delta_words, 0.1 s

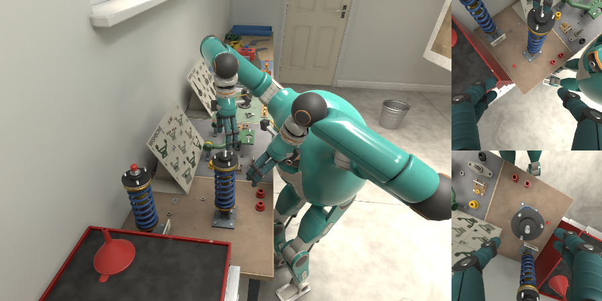R 0 499 780, 0 100 0, 36 0 -93, 88, tips 0 -53 149, 12 53 150, -12 53 150. L 116 484 585, -25 93 28, 75 0 66, 100, tips 0 60 145, 12 -57 147, -12 -57 147. Base. Camera 895, 0 58 81, 100 0 0

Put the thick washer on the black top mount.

R right 0 open 38t500478497i500521497m500520497 L right 0 open 1t500500500i500500500m500500500 B500500500
